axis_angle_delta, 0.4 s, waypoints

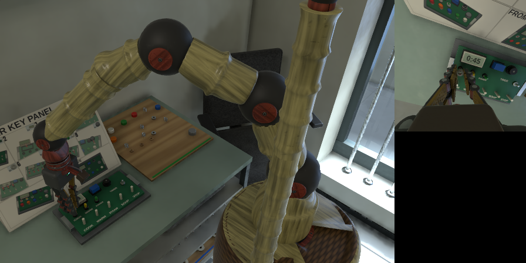R 537 356 74, 0 0 -100, 35 -94 0, 16. Base. Camera -213 612 946, 53 -57 -63, -72 -70 2

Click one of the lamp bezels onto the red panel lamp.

position: 0.0 0.0 -0.4; gripper: 0.9
base: 0.0 0.0 0.0
